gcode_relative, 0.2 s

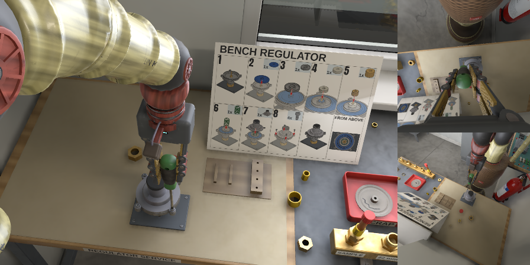R 400 -94 257, -5 2 -100, 11 99 1, 30. Camera -37 -179 950, 61 4 -79, 7 -100 1

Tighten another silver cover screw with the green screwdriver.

G91 G1 X0.1 Y-0.5 Z-0.1 A0.1 B0.6 C-25.1 S21.3
